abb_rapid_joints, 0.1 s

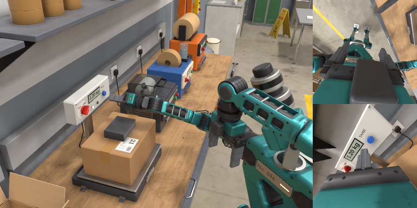R joints -28 66 55 106 14 -48 -85, 415 -694 306, 71 -70 0, -49 -50 -71, 0. L joints 153 3 -100 77 -28 100 -106, 279 -49 403, 0 0 -100, 0 -100 0, 94. Torso joints 259. Camera 770 498 961, -38 -78 -49, -90 44 1
T_ROB_R: MoveAbsJ [-28.0,65.8,55.2,106.3,14.1,-47.8,-85.3], vmax, fine, tool0;
T_ROB_R: g_MoveTo 0.0;
T_ROB_L: MoveAbsJ [153.0,3.3,-99.7,77.0,-27.5,100.0,-106.0], vmax, fine, tool0;
T_ROB_L: g_MoveTo 94.0;
Set_torso [258.9];

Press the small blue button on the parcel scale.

T_ROB_R: MoveAbsJ [-28.6,66.0,56.9,100.9,16.7,-42.9,-88.4], vmax, fine, tool0;
